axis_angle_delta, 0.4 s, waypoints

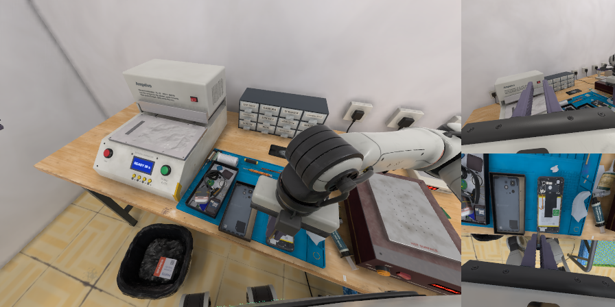R 263 -120 93, 0 1 -100, -48 -88 -1, 9. L 377 345 354, 73 -68 1, -68 -73 0, 24. Base. Head -5 46. Camera 150 -7 484, 69 -6 -72, -9 -100 0

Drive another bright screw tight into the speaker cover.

right position: 0.0 0.0 0.0; rotation: 0.00 0.00 1.00 53.8; gripper: 0.0
left position: 0.0 0.0 0.0
